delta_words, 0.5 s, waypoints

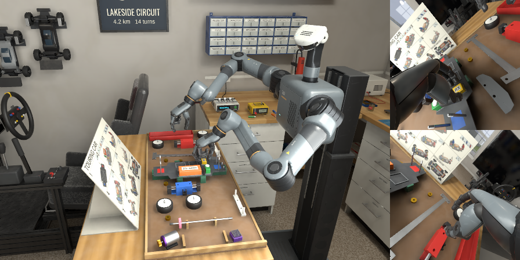R -75 603 1357, 0 100 0, -95 0 -31, 29, tips 17 15 123, 26 77 124, 6 44 75, -13 41 67. L 45 664 1159, -1 100 -2, 99 1 14, 25, tips 16 -26 123, 25 -68 124, 6 -68 124, -13 -41 62. Base. Camera 737, 0 41 91, 100 -1 0

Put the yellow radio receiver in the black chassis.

R right 0 open 1t500500500i500500500m500499500r500500500 L up 7 tipaway 0 close 5t500496500i500503500m500504500r500501504 B500500500
